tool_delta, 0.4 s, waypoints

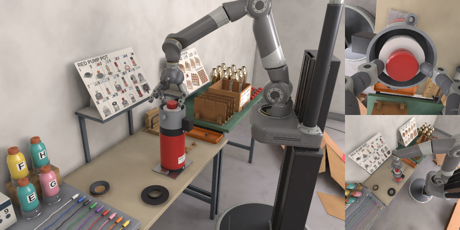R -7 540 1311, -3 100 2, -91 -3 40, 61, tips 0 -43 176, 30 103 173, 0 41 178, -30 102 173. Base. Camera 930, 0 42 91, 100 1 0

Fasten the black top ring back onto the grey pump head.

R500500497500500500504t500499500i500521485m500502500r500522485
